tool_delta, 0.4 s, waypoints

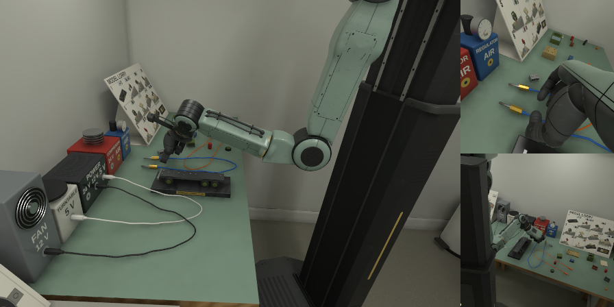R -193 453 807, -36 93 -1, -2 0 100, 12, tips 22 34 129, 23 79 131, 8 52 89, -13 48 79. Base. Camera 1263, 4 46 89, 100 -9 0

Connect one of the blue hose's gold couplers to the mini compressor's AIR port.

R498501516500499500501t500499500i500501500m500500500r500500499
